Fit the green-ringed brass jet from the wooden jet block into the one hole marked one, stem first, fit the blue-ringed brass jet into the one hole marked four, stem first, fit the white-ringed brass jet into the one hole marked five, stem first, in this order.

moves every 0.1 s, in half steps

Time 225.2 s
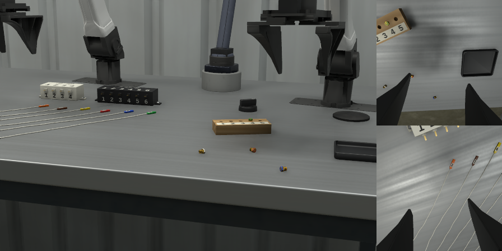C515 R411537532500600500590500457075 L546536469500600500591500458075

L500500500500500500460
L493506507500500500460
L483516520500498500460
L463522541498496500479
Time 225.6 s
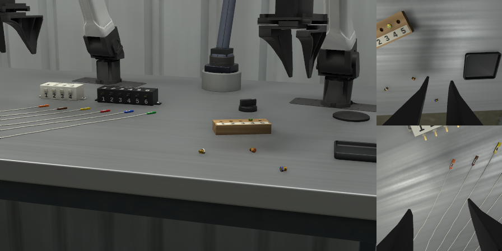C515 R411537532500600500590500457075 L545538470500600501591500458028

L440522564498496500500
L427524580498496500500
L424530583500494500500
L434542575500494500500
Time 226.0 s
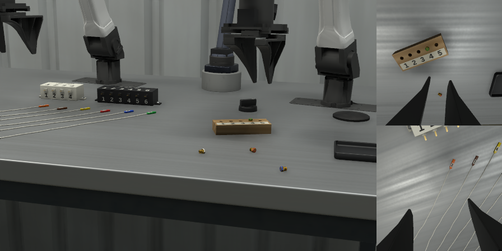C515 R411537532500600500590500457075 L533543483500600500592500460025

L449556557
L468556536
L483544518
L493530507
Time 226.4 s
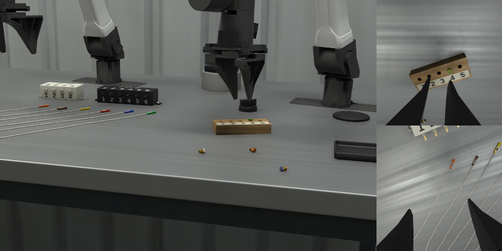C515 R411537532500600500590500457075 L525553492500600500592500462025

hold
hold
hold
L511518494500498500494
L520530487
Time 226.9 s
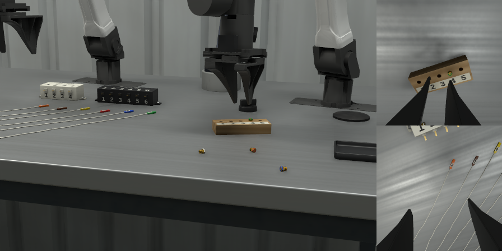C515 R411537532500600500590500457075 L526554491500600500593500462025

L523532485
L518528489
L511520494
L505516497
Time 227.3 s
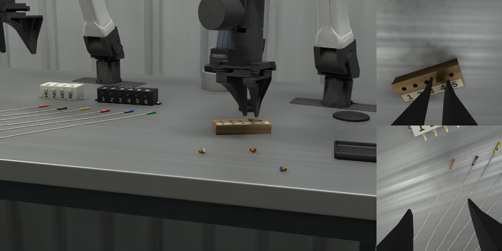C515 R411537532500600500590500457075 L529559489500600500593500463019

L502510498
L500508498
hold
hold
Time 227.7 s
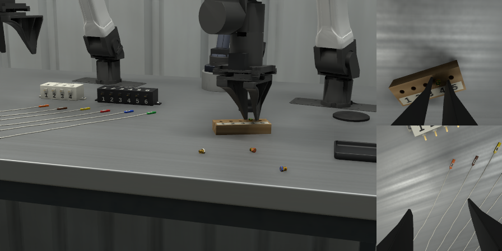C515 R411537532500600500590500457075 L530561489500600500593500463019

hold
L500500500498502498497
L498500500498502498496
L500500498500500500500
L500498498500500500497
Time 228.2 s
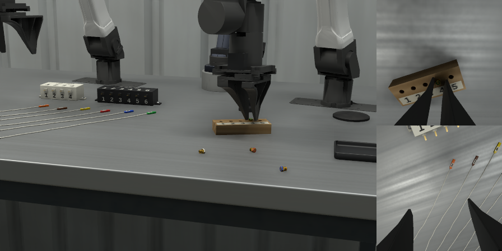C515 R411537532500600500590500457075 L529561489500600500593500462012

hold
L500500500500500500497
L500500500
L500500500500500500497
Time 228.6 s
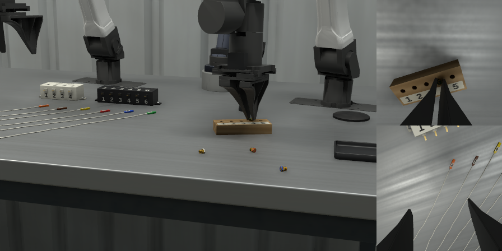C515 R411537532500600500590500457075 L529561489500600500593500462008

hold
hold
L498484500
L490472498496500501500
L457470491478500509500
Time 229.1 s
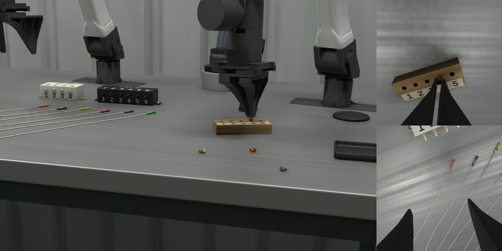C515 R411537532500600500590500457075 L529558489500600499593500462007

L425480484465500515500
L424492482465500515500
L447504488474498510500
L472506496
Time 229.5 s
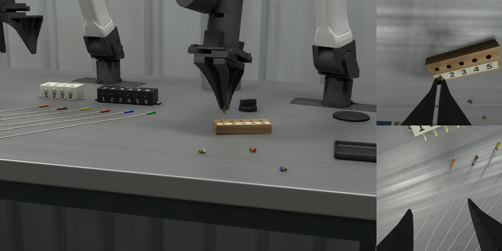C515 R411537532500600500590500457075 L517557487492598480592500462007

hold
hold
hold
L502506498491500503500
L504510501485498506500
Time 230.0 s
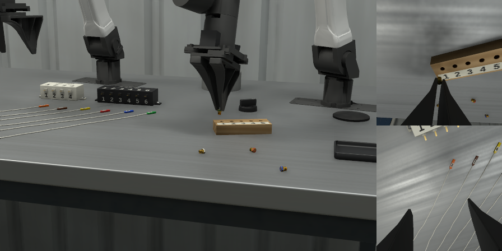C515 R411537532500600500590500457075 L515557487491597477592500462007

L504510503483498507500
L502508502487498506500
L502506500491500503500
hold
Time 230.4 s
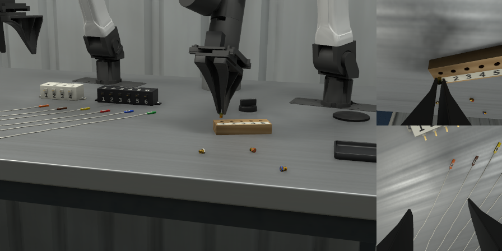C515 R411537532500600500590500457075 L516559487488594469593500462007

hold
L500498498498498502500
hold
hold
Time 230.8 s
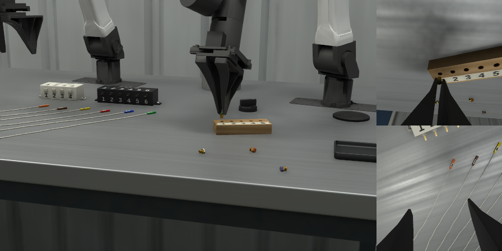C515 R411537532500600500590500457075 L516559487487594468593500463007

L500506500
L500510500
L500510500
hold
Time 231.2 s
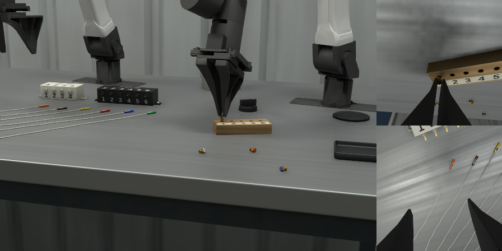C515 R411537532500600500590500457075 L516561488487594468593500462007

L500504500
L502504500
hold
hold
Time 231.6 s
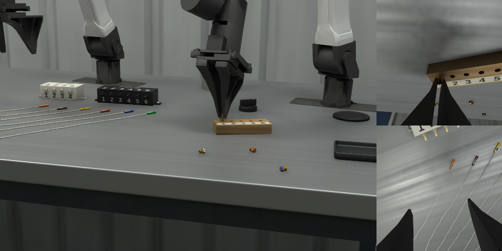C515 R411537532500600500590500457075 L516561488487594468593500463007

hold
L500502500511500496500
L498504500522500489500
L498504500530500488500
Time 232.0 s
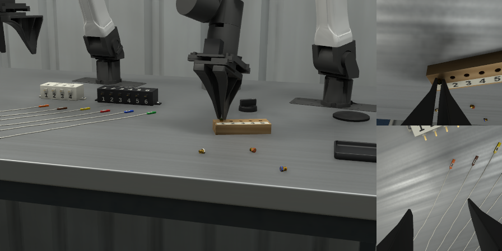C515 R411537532500600500590500457075 L516562487490596473593500463007

L498504500530500488500
L500504500524500491500
L500504498515500494503
L500506498
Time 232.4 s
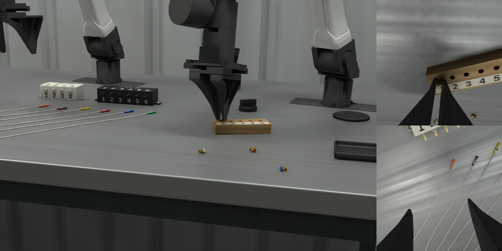C515 R411537532500600500590500457075 L516561487495599489593500463009

hold
hold
L500502498500502498507
L500498498
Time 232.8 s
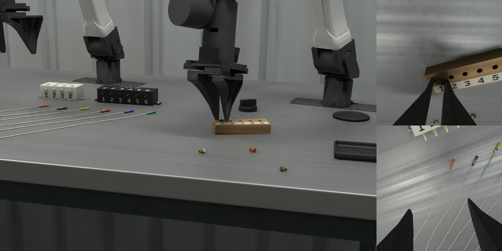C515 R411537532500600500590500457075 L516561487496599490593500463016

L498494500
L498494500
hold
hold
hold
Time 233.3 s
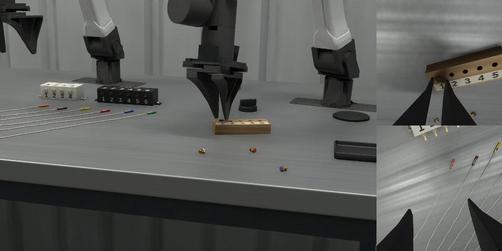C515 R411537532500600500590500457075 L516560487496599489593500463016

L502484498500500500500
L506470489500496500500
L522466447498484502500
L540474399493472503500
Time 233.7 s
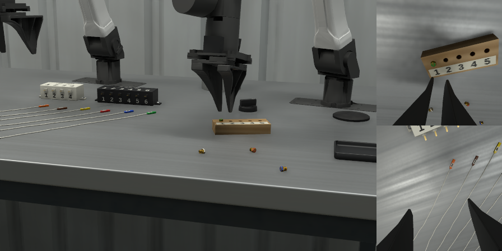C515 R411537532500600500590500457075 L518556483496599489594500467016

L552486370491464505500
L559496363491464503500
L562504358492462501500
L562510360490462500500
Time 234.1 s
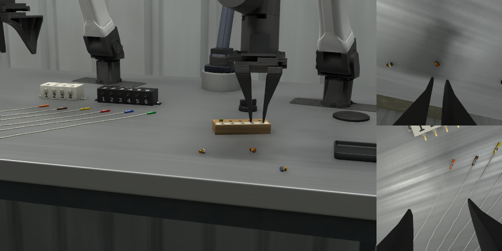C515 R411537532500600500590500457075 L527555458497598482600501490016

L556520373492466501500
L547528390492470499500
L532532424494478499500
L521530455496486499500
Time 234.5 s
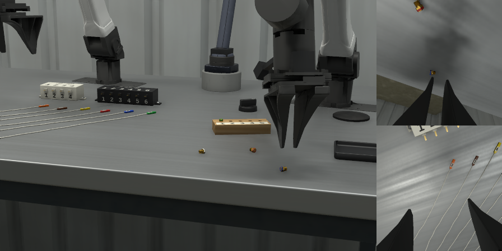C515 R411537532500600500590500457075 L536559438501597477600501510016

L510520477
L504510488
hold
hold
L495510495500492498500
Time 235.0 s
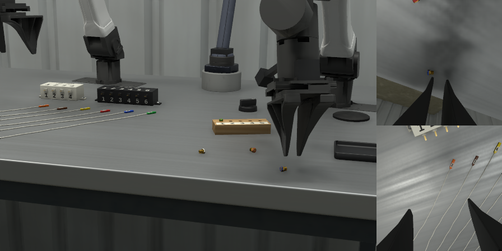C515 R411537532500600500590500457075 L537561435501597476599502512016

L487518492500484498500
L485522490500478498500
L487520490500478498500
L491514491500482498500
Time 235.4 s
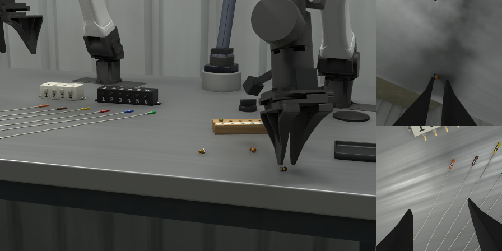C515 R411537532500600500590500457075 L535564433505597477597501523016

L493510495500488498500
L496510497
L498510500
L500510500
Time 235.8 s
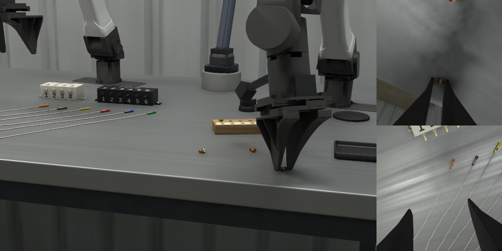C515 R411537532500600500590500457075 L534566433506597477596500528016

L500512500
hold
hold
L500504500500498498497
L500498500
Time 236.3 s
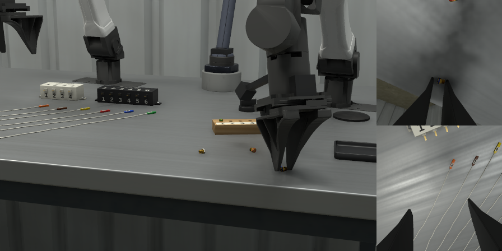C515 R411537532500600500590500457075 L534566433506597477596500528014

L502498500500498498497
hold
L502502500500500500497
hold
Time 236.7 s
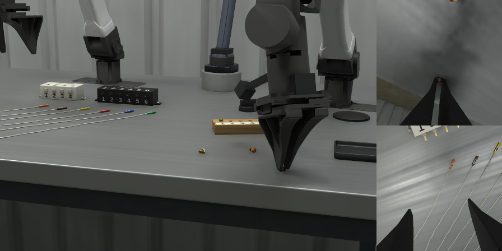C515 R411537532500600500590500457075 L534565433507597477596500528008

hold
hold
L499486504500502498500
L497470510500508498500
L489460533500532500500
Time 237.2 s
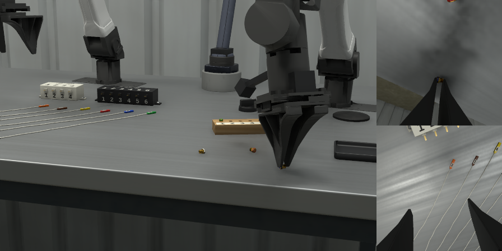C515 R411537532500600500590500457075 L534564433507597477596500528008

L479458559500560500500
L472468577500578500500
L469480580500582500500
L471490581500582500500
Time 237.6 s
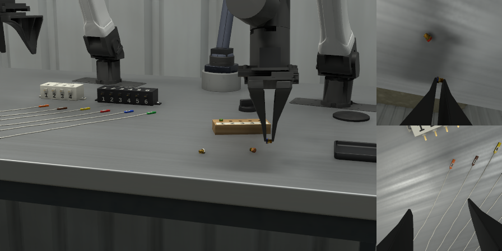C515 R411537532500600500590500457075 L529558446496597476599499483008

L471498581500582500500
L471504583500582500500
L469510582500580500500
L472518575502574500500
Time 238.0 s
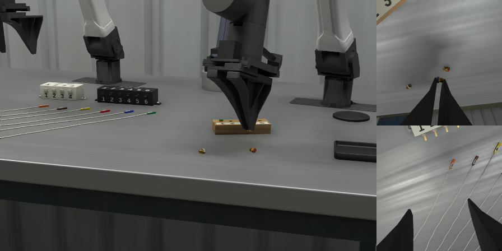C515 R411537532500600500590500457075 L525558459486597480581499441008

L476524563502564502500
L483528546500548502500
L488528528500530502500
L494522513
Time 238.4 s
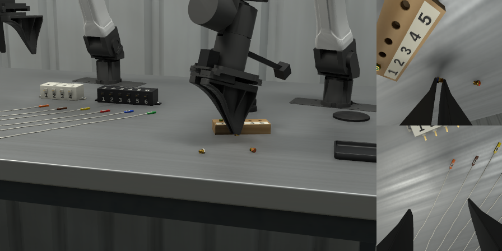C515 R411537532500600500590500457075 L521564470480597488552500414008

L497516504
L498514500
L498512500
hold
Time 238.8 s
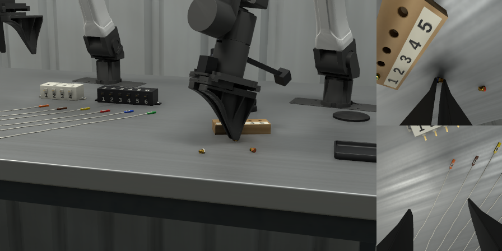C515 R411537532500600500590500457075 L520566471479597488550500414008

L498506500
hold
hold
L498500500500502500508
L498498500
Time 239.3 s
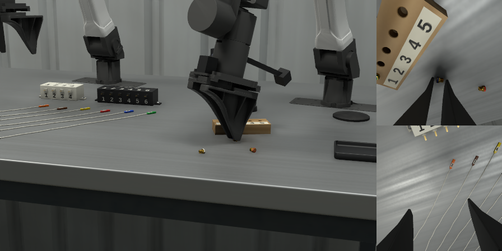C515 R411537532500600500590500457075 L520566471480597488550500413016

L498496500
hold
L500500500500500500500
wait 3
L500488500500496500500
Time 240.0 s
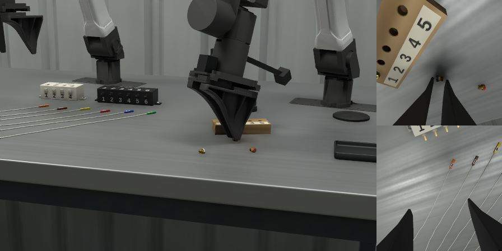C515 R411537532500600500590500457075 L520565471479597488550500413016

L500478500498488502500
L500474500495466505500
L500478500491442509500
L500486502486428510500
